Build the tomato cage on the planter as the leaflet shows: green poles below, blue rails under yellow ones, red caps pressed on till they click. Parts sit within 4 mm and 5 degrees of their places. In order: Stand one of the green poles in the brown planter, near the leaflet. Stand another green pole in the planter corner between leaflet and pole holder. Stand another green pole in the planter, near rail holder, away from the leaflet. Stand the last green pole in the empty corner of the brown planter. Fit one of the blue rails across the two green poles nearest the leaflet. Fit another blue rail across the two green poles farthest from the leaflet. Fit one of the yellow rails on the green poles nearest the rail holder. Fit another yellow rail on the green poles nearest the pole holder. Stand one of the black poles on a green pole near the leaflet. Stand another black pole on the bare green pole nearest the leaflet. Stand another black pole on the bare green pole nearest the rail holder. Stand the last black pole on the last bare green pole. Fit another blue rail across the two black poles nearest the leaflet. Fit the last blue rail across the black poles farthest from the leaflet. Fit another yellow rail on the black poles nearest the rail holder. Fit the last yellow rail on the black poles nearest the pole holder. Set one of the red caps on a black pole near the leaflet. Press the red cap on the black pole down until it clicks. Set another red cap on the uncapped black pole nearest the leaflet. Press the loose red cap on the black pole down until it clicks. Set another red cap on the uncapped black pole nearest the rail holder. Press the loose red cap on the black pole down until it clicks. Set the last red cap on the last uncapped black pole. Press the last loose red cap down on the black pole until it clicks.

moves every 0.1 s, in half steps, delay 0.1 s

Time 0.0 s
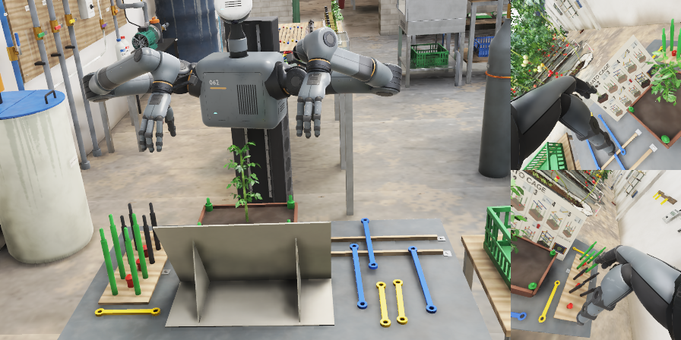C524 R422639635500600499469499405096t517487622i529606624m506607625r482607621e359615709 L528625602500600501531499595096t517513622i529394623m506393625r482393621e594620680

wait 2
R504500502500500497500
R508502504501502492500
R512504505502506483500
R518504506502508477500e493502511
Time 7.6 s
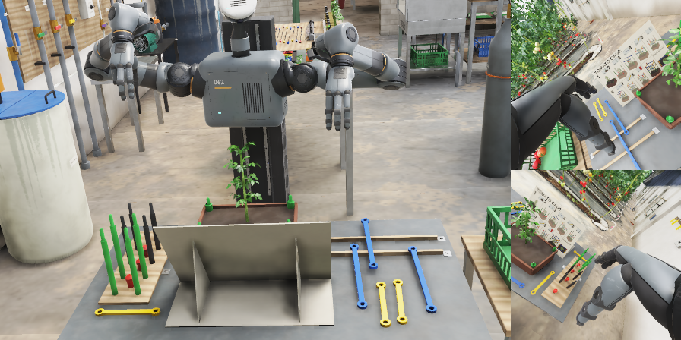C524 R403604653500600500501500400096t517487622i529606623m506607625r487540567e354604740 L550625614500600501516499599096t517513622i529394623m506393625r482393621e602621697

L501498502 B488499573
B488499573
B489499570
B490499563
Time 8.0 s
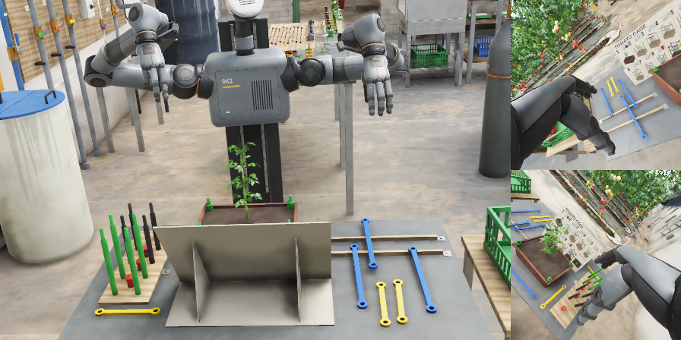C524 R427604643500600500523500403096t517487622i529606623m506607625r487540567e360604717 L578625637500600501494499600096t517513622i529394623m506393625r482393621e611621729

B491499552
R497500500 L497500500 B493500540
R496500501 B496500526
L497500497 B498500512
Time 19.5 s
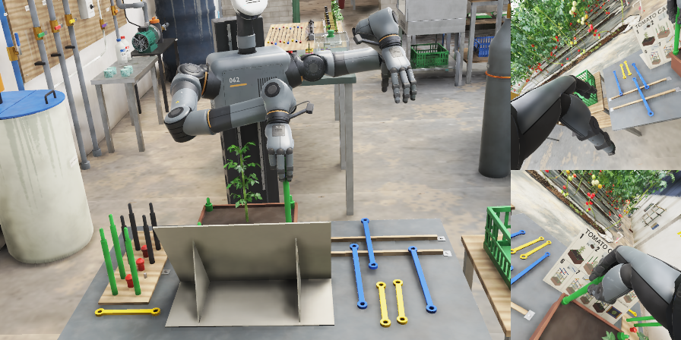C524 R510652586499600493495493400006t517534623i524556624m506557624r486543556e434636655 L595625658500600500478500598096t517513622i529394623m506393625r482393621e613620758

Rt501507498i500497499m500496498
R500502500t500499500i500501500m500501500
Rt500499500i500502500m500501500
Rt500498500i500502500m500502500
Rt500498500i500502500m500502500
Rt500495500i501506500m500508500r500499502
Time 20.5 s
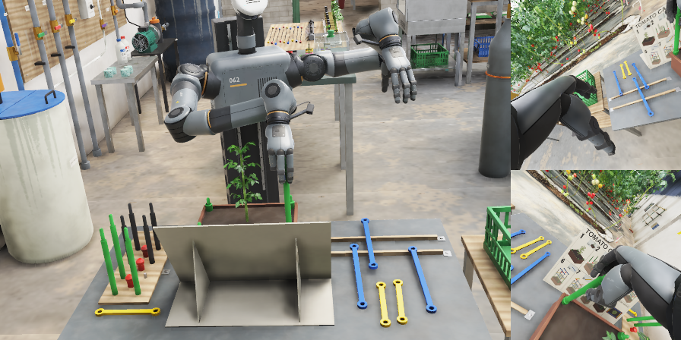C524 R510653586499600493495493400027t517525623i525568624m506569624r487542561e434636655 L595625657499600500478499598096t517513622i529394623m506393625r482393621e613620758

Rr500499504
Rr500499503
hold
R500494500
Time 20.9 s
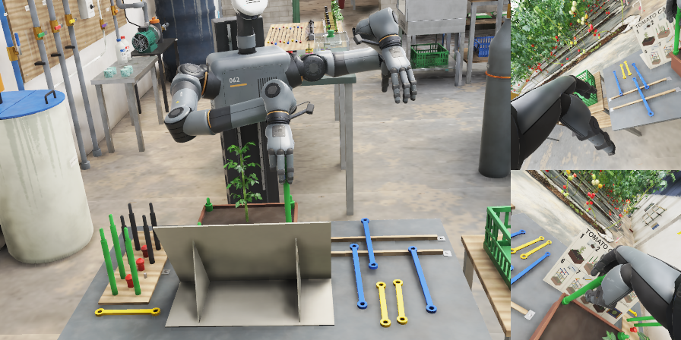C524 R510653586499600493495493400030t517524623i526569624m506570624r487541566e434636655 L595625657500600500478499598096t517513622i529394623m506393625r482393621e613620758

R500474500e497480497
R500452500
R497428500
R492418499500498500500
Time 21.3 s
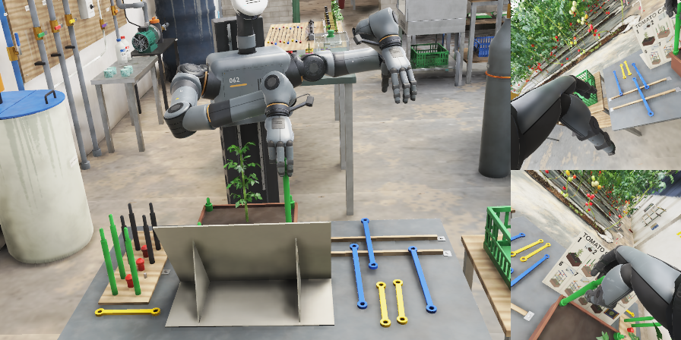C524 R510646586499600493495493400030t517523623i526569624m506570624r487540566e435632655 L595625657500600500478499598096t517513622i529394623m506393625r482393621e613620758

R460438492500494500500
R422470481500490500500
R400498476502486499500
R394512476502486499500
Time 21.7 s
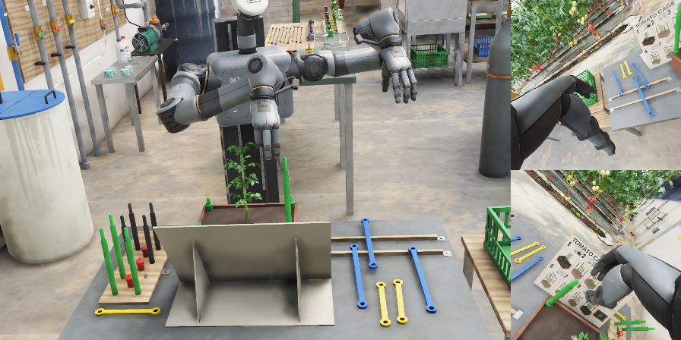C524 R499635584500600493500493400030t517523623i526569624m506570624r487540566e430628654 L596625658499600500478499598096t517513622i529394623m506393625r482393621e613620758

R398520477500486500500e414518519
R401524478500486500500e420516522
R401526478500486500500e424514527
R400528476503486500500
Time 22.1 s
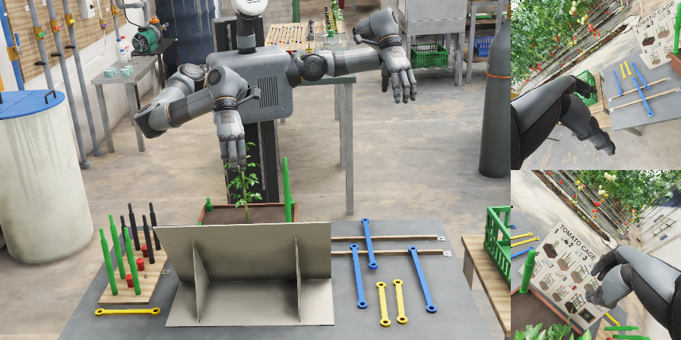C524 R476639579501600493511493401030t517523623i526569624m506570624r487540566e411632658 L595625657499600500478499598096t517513622i529394623m506393625r482393621e613620758

R400526476503486500500
R398526477500486500500
R398526477500486500500
R400526476500488500500
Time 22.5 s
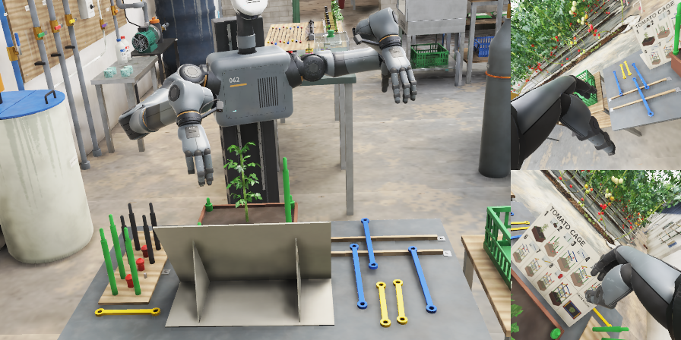C524 R454645574501600493522493403030t517523623i526569624m506570624r487540566e397635665 L595625657499600500478499598096t517513622i529394623m506393625r482393621e613620758

R401528478500488500500
R401528478500486500500
R401528478502486499500
R400528476502488499500
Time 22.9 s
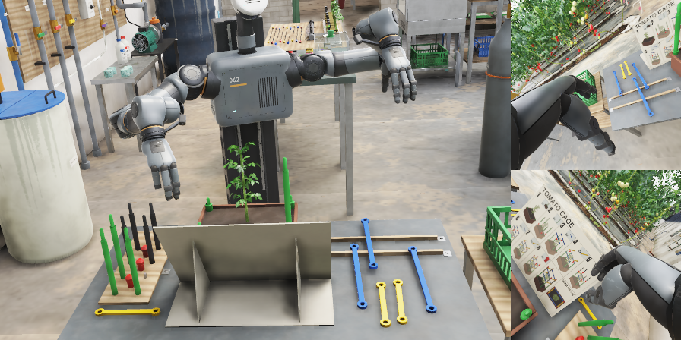C524 R432651569502600494532493405030t517523623i526569624m506570624r487540566e388636671 L595625657499600500478499598096t517513622i529394623m506393625r482393621e613620758

R403532476500486500500
R406538477498486501500
R415548479500488500500
R429560483500488500500
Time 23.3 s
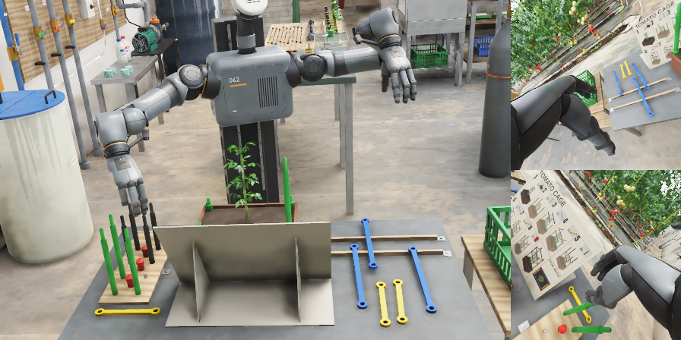C524 R411659564503600494541494409030t517523623i526569624m506570624r487540566e386636674 L595625657499600500478499598096t517513622i529394623m506393625r482393621e613620758

R458570490e501514504
R487572497e498520507
R498562501
R501544502
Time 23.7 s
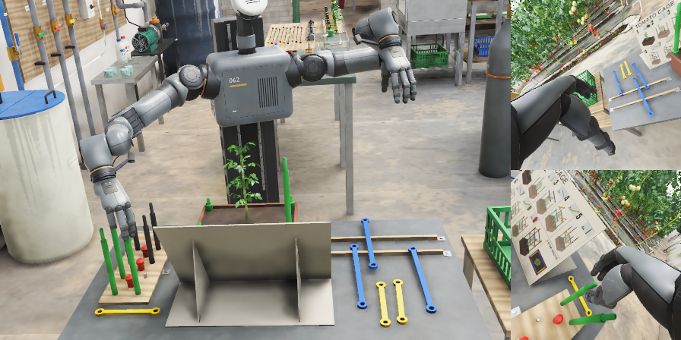C524 R404674563503600495545494411030t517523623i526569624m506570624r487540566e386639674 L595625657500600500478499598096t517513622i529394623m506393625r482393621e613620758

R501524502
hold
hold
hold
hold
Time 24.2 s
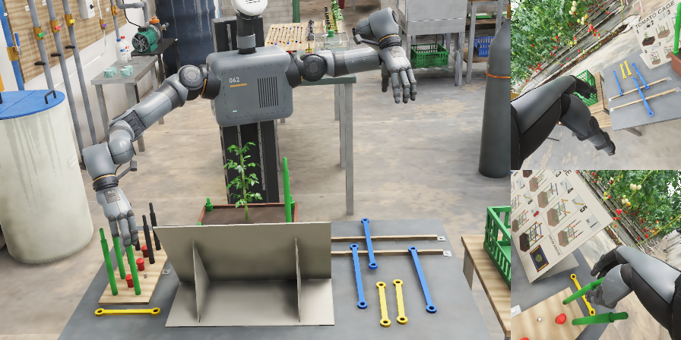C524 R404678563503600494545494411030t517523623i526569624m506570624r487540566e386641675 L595625657500600500478499598096t517513622i529394623m506393625r482393621e613620758

R500520500t500504500i500497500m500495500
R500538500
R500530500i500497500m500495500
R500508500t500503500i500497500m500495500
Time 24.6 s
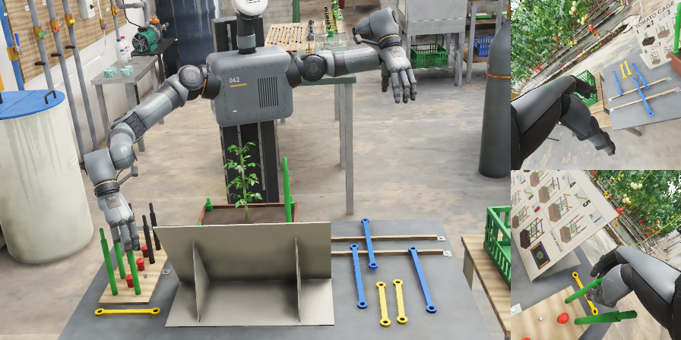C524 R404684563503600495545494411023t517527623i525567624m506566624r487540566e387643675 L595625657500600500478499598096t517513622i529394623m506393625r482393621e613620758

Ri500497500m500495500
Rt500502500i500497500m500495500
Rt500503500i500497500m500495500
Ri500497500m500495500
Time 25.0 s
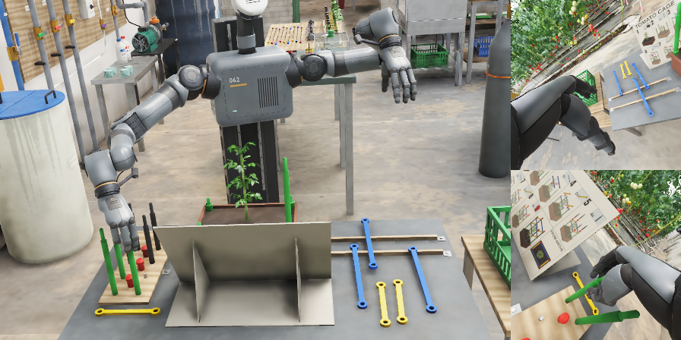C524 R404684563503600494545494411016t517529623i525563624m506560624r487540566e387644675 L595625658500600500478499598096t517513622i529394623m506393625r482393621e613620758

Rt500503500i500496500m500495500
Rt499498500i500496500m500497500
Ri500496500m500500499
R500498500i500496500m500501499
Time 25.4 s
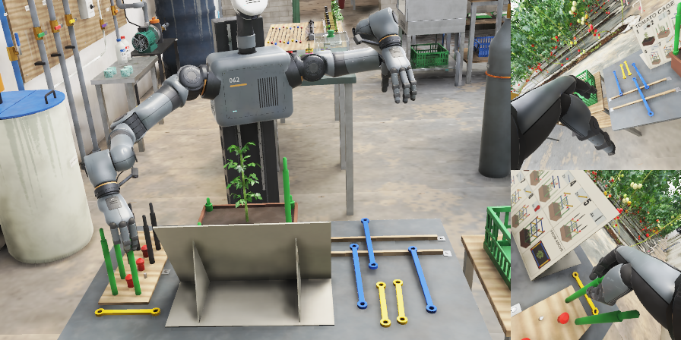C524 R404684563503600494545494411012t517529623i525559624m506556625r487540566e387643675 L595625657500600500478499598096t517513622i529394623m506393625r482393621e613620758

R500490500i500496500
R500478500i500496500
R500466500i500496500
R500462500t501505499i500498499m500498499
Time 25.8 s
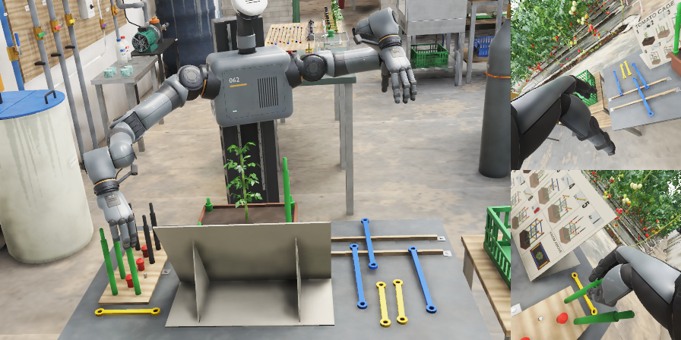C524 R404681563503600494545494411012t516528623i524555625m506557624r487540566e387643675 L595625657500600500478499598096t517513622i529394623m506393625r482393621e613620758

R500474500t502518496i499493497m500492497r500500498
Rt503528490i499489494m500487494r500500497
Rt503527488i499488494m500487493
R500500500t502523489i499489495m500486492r500500497
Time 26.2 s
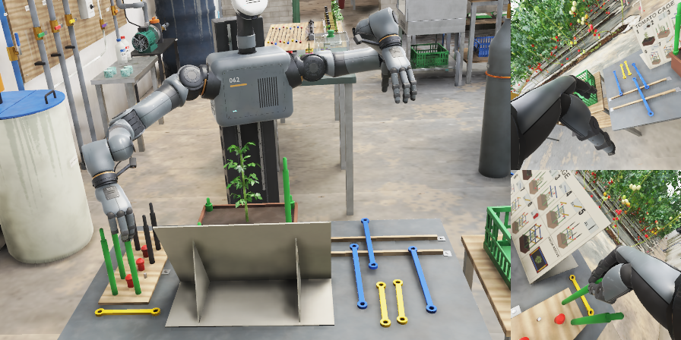C524 R404676563503600494545494411000t518538621i524548622m506554623r487540564e386641675 L595625657500600500478499598096t517513622i529394623m506393625r482393621e613620758

R503496503t502522490i499492497m500485492r500500497
R510486510m500484492
R520476515t502523490i499491497m500483492r500500497
R531462521m500482491
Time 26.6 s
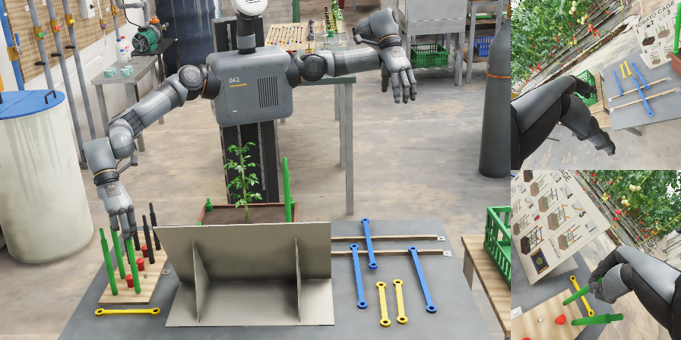C524 R405674564503600494545493411000t518539621i523547622m506555624r487540561e386641675 L595625657500600501478499598096t517513622i529394623m506393625r482393621e613620758

R541450528
R548438533500500500500t502524490i499489495m500482490r500501498
R555434538
R556430540e483474511
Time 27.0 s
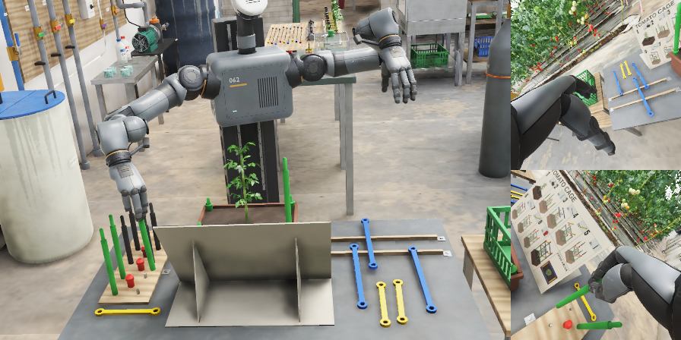C524 R415663570503600494545493411000t517539622i523546623m506554625r487541558e382639678 L595625657500600501478499598096t517513622i529394623m506393625r482393621e613620758

R557428538498500501500r500501499
R557428538
R557430538499498498500t504526487r500501499
R557430538499498498500r500501499
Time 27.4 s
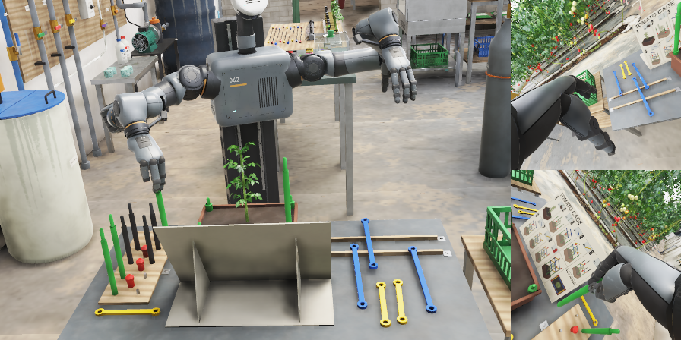C524 R427647578502600492545492411000t517538622i523547623m506554625r487542557e379634679 L595625657500600500478499598096t517513622i529394623m506393625r482393621e613620758

R559432540
R559432540498500501500
R557440538
R552464535
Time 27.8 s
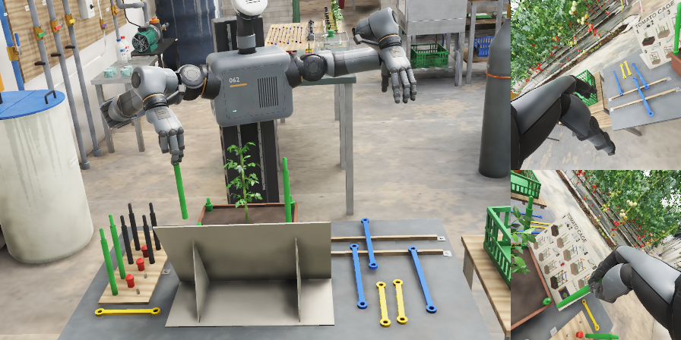C524 R440632587502600491545491411000t517539622i523547623m506554625r486543556e381629677 L595625657500600500478499598096t517513622i529394623m506393625r482393621e613620758

R540490527
R521516513t503523490i499490495m500484491
R507530505t503520492i499491496m500485492
R501524502t502517493i499493496m500486492
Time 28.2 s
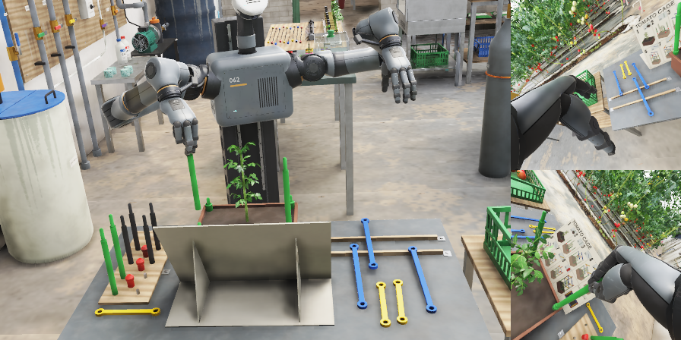C524 R448631591502600491545491411000t517538622i523547623m506554625r486543556e382629676 L595625658500600500478499598096t517513622i529394623m506393625r482393621e613620758

R500508500
Rt502518493
hold
hold
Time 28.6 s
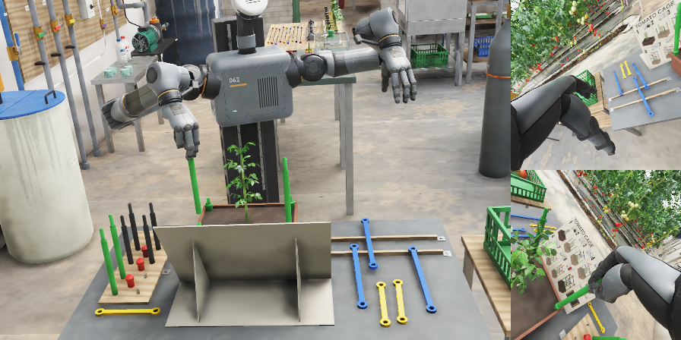C524 R448634591502600491545491411000t517538622i524547623m506554625r486543556e381630677 L595625657500600500478499598096t517513622i529394623m506393625r482393621e613620758

R498522501494500499500
R497544503492500499500
R497554505492500499500
R498550504492500499500
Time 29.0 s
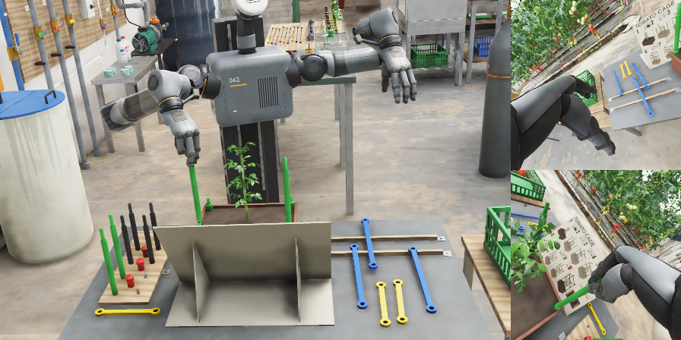C524 R447639591503599487545487412000t517538622i524547623m506554625r486543556e380632679 L595625657499600500478499598096t517513622i529394623m506393625r482393621e613620758

R500542503t502519492
Rt503523491i499490496
R496540493t503525489i499489495m500485493
Rt504527487i499488494m500484492
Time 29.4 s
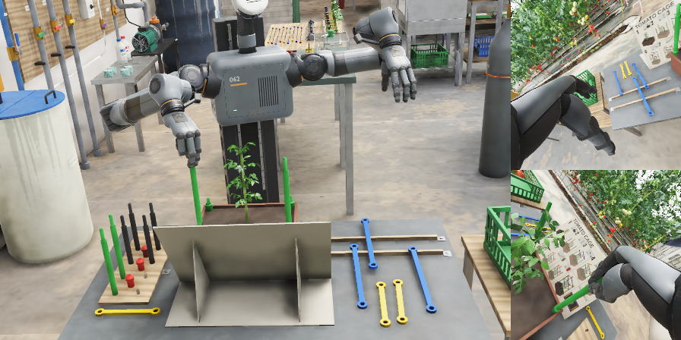C524 R448640593503598481545482413000t517538622i523547623m506554624r486543556e378634682 L596625659499600500478500598096t517513622i529394623m506393625r482393621e613620758

hold
hold
hold
hold
R495538491504500502500
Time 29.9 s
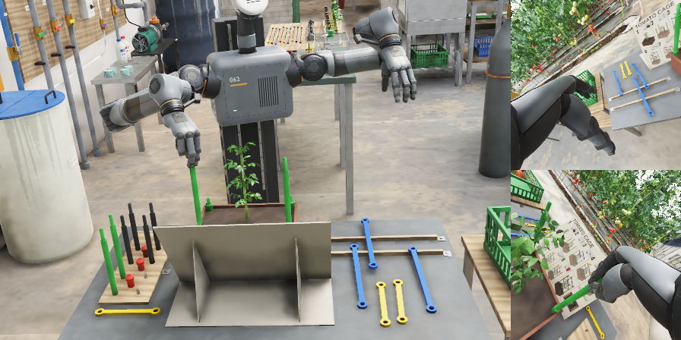C524 R448640593503598481545482413000t517538622i524547623m506554624r486543556e377634682 L595625658499600500478500598096t517513622i529394623m506393625r482393621e613620758

R494538489503500500500
hold
hold
hold
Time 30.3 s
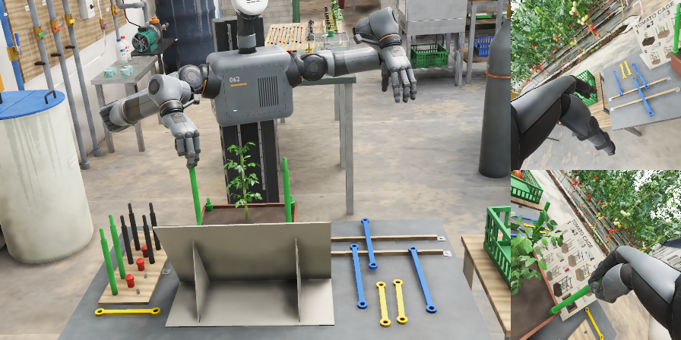C524 R447640592504598480545480413000t517539622i524547623m506554624r486543556e377635682 L595625658499600500478500598096t517513622i529394623m506393625r482393621e613620758

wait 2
R496540495501502502500
R495542497498502501500
R495548497
R496554495
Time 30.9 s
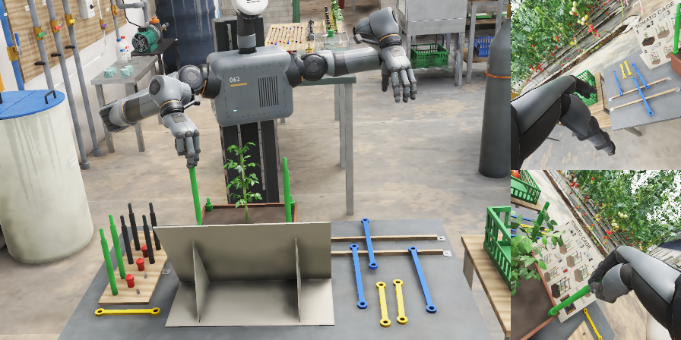C524 R447640592504597476544477413000t517539622i524547623m506554625r486543556e376635683 L595625658499600500478500598096t517513622i529394623m506393625r482393621e613620758

R496560493
R495568491
R494580492
R494588492
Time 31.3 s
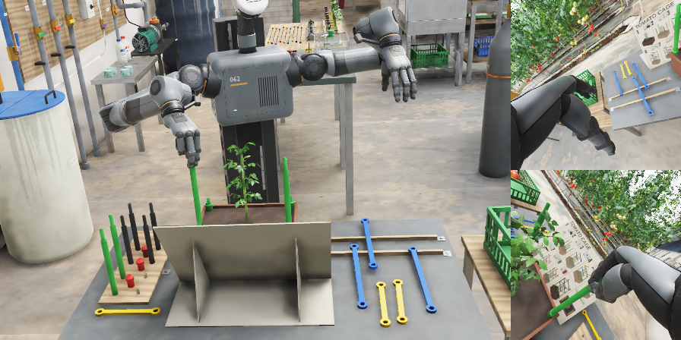C524 R448640592504597474544475414000t517539622i524547623m506554625r486543556e376636684 L596625659499600500478500598096t517513622i529394623m506393625r482393621e613620758

R497510487502500499500
hold
hold
hold
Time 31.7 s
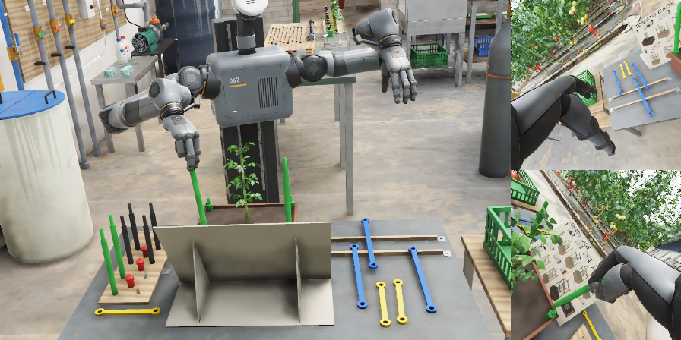C524 R447643590505597475544476414000t517539622i524548623m506555625r486543556e376636684 L595626657500600501478499598096t517513622i529394623m506393625r482393621e613621758

R502488509498500501500
hold
R499492498
R499484496
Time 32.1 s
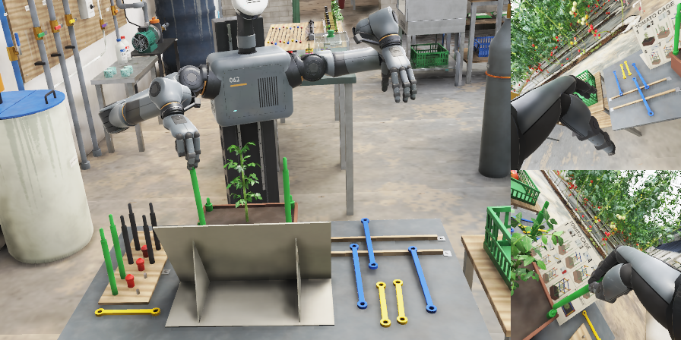C524 R447641591505597475544475414000t517539622i524548623m506555625r486543556e376636684 L595625658499600500478500598096t517513622i529394623m506393625r482393621e613620758

R500476500
R501474504501500502500
R501474507503500510500
R500480510506500516500
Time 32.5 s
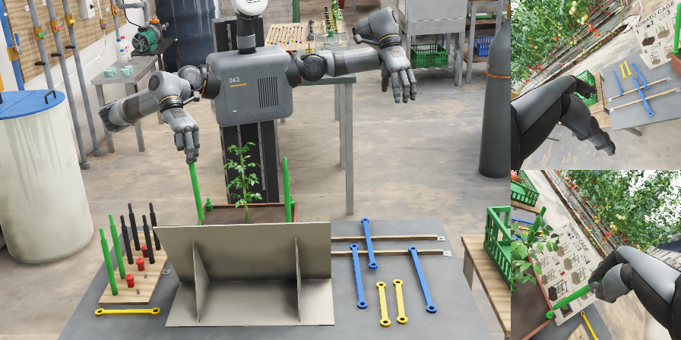C524 R447636591503597475545476414000t517539622i524548623m506555625r486543556e377634683 L595625658500600500478500598096t517513622i529394623m506393625r482393621e613620758

R500490510505500512500
hold
hold
hold
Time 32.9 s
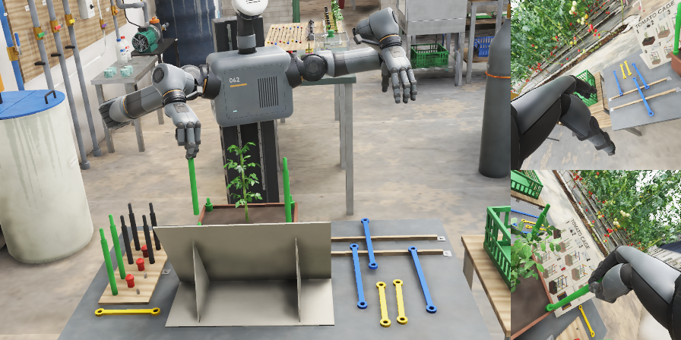C524 R448634593497597478546482413000t517539622i524548623m506555625r486543556e378631681 L595625657500600500478499598096t517513622i529394623m506393625r482393621e613620758

hold
hold
R499516496500498497500
R499530493498496494500i499487494m500482490
R499524496498498494500
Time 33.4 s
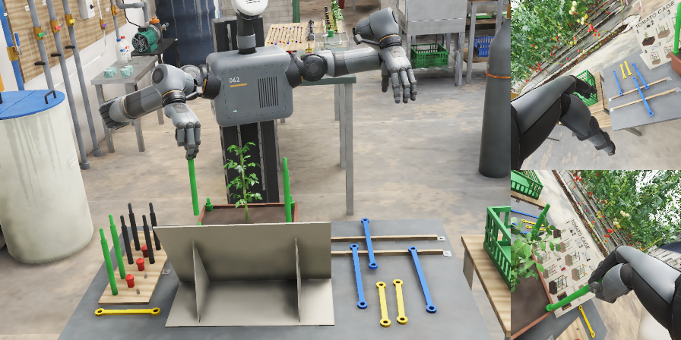C524 R447635593497598478546482413000t517539622i524548623m506555625r486543556e378632681 L595625658499600500478499598096t517513622i529394623m506393625r482393621e613620758

hold
hold
hold
R500500500
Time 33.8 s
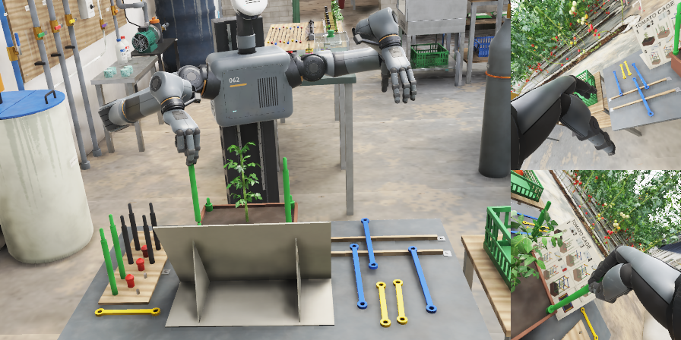C524 R447638592500597477547479414000t517539622i524547623m506554625r486543556e377634682 L595625657500600500478499598096t517513622i529394623m506393625r482393621e613620758

hold
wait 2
R500502500
R500506503
R500510503
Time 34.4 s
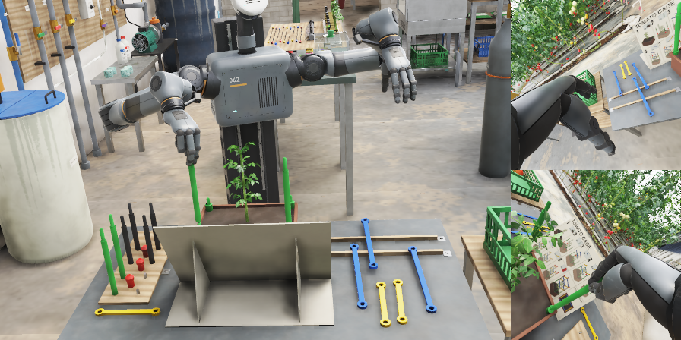C524 R447638592500597477547480414000t517539622i524547623m506554625r486543556e377634682 L595625657500600500478499598096t517513622i529394623m506393625r482393621e613620758

R500512500
R500514500
R500518500
R500522500
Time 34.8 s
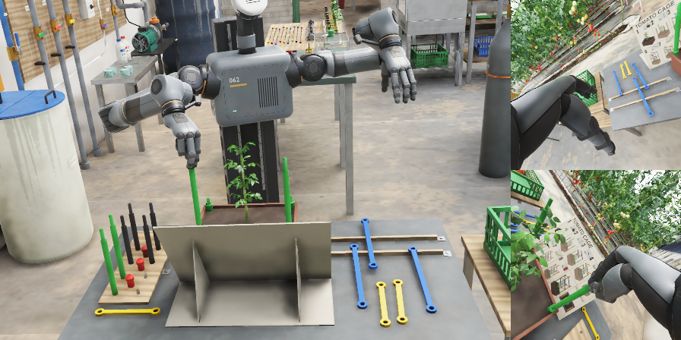C524 R447641592500597477547479414000t517539622i524547623m506554625r486543556e377635683 L595625657500600500478499598096t517513622i529394623m506393625r482393621e613620758

R501522502
R500514503
R498506501
hold
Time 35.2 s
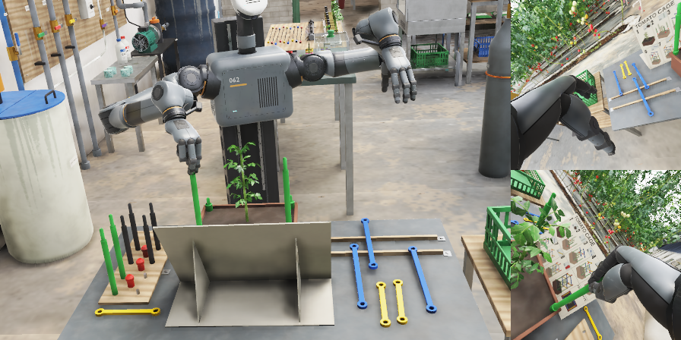C524 R447645592500597477547479414000t517539622i524547623m506554625r486543556e376636684 L595625657500600500478499598096t517513622i529394623m506393625r482393621e613620758

hold
Rt503520492i499490496m500486493
Rt501507498i500497499m500495498
Rt500499500i500501500m500501500
Ri500503500
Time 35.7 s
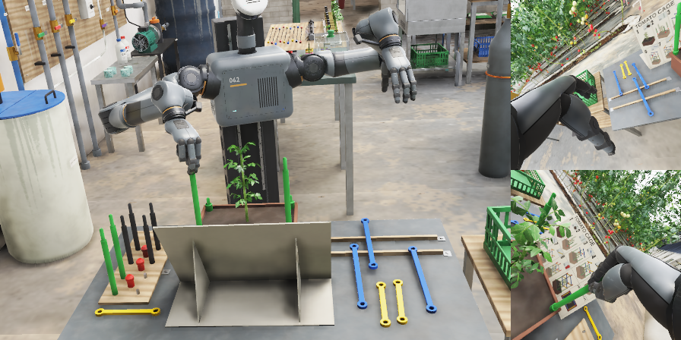C524 R447645592500597477547479414000t517538622i523546623m506555625r486543556e376636684 L595625658500600500478499598096t517513622i529394623m506393625r482393621e613620758

Rt500498499i500503500m500501499
Rt500498500i500504500m500501499
Rt501495500i501510501m500506499r500499502
Rt501489501i501516501m500512499r500499505
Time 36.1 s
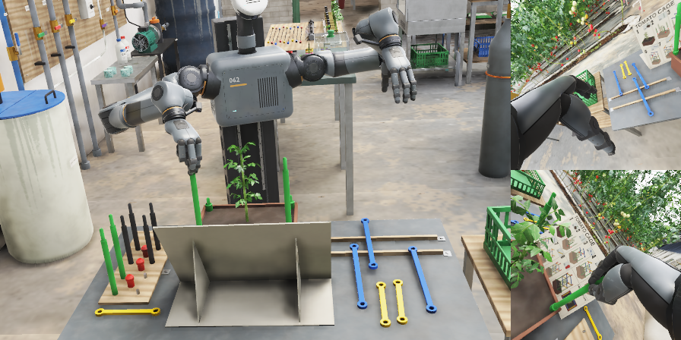C524 R447645592500597477547479414002t516535622i524549623m506559625r486543556e376636684 L595625658499600500478499598096t517513622i529394623m506393625r482393621e613620758

Rt500488501i502523501m500513498r500499505
R502500499t500492501i502522500m500510498r500499505
Rt500497501i501509501m500502500r500499505
R500498500i500499501m500498501r500499505
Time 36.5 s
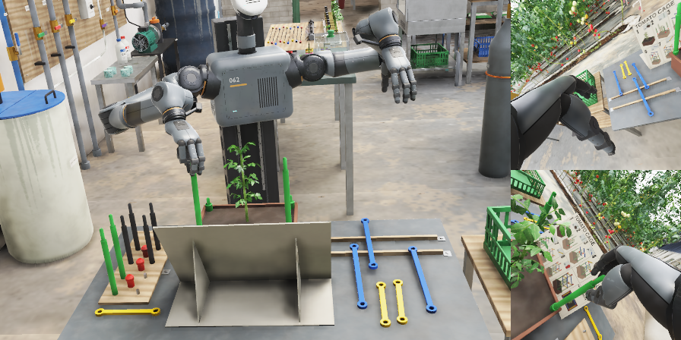C524 R447645592500597477547480414033t517524623i526573623m506573623r487541562e376636684 L595625657500600500478499598096t517513622i529394623m506393625r482393621e613620758

hold
hold
Rm500499500
hold
